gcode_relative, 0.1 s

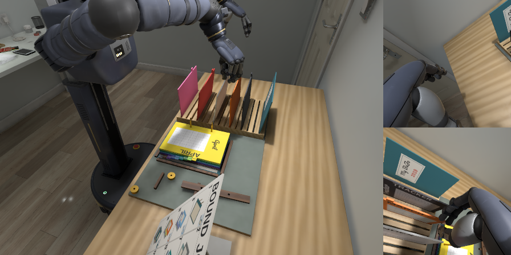R 550 -43 219, -10 3 -99, 96 -25 -10, 7, tips 15 36 124, 24 58 125, 6 58 125, -10 40 66, -21 39 59. L 514 325 249, 0 0 -100, -100 0 0, 96, tips 15 12 123, 21 -106 124, 4 -106 125, -12 -107 122, -28 -104 102. Base. Camera 634 -723 578, -23 72 -65, 96 29 -2

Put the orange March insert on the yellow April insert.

T1 G91 G1 X7.3 Y15.9 Z-4.7 A-0.5 B-1.6 C3.0 S7.2
